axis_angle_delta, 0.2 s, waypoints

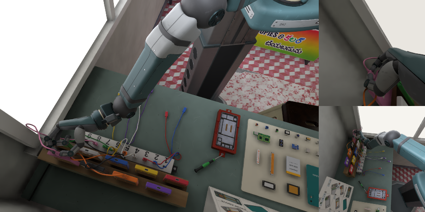R 390 -719 1019, 84 -51 -18, -49 -86 13, 1, tips 18 34 107, 19 56 109, 7 45 62. Base. Camera 558 -503 1599, -43 15 -89, 18 98 7

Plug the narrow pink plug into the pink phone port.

position: 0.0 0.0 -0.5; rotation: 0.66 0.34 -0.68 0.2; gripper: 0.0; thumb: 0.1 1.5 -0.8; index: 0.3 -1.4 -0.9; middle: 0.0 0.0 0.0
base: 0.0 0.0 0.0
